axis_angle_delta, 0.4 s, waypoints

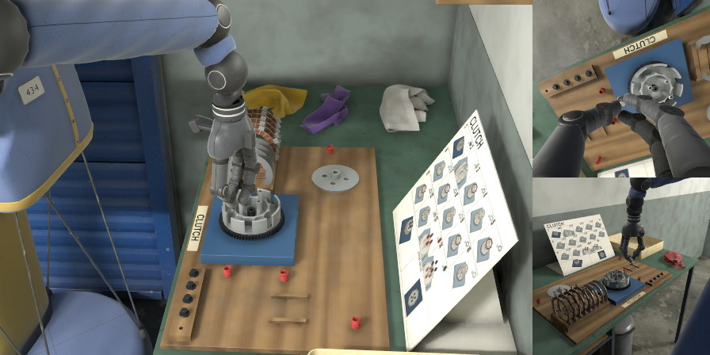R 651 -186 965, 0 -1 -100, 25 97 -1, 0, tips 0 -11 176, 15 12 178, -15 6 176. Base. Camera 1049 -1318 1805, -23 80 -56, 96 26 -3

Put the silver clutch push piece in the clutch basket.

position: 0.9 7.9 -1.2; rotation: 1.00 -0.09 -0.03 0.5; thumb: 0.0 0.5 -0.2; index: 0.0 -0.7 -0.3; middle: 0.0 0.0 0.0
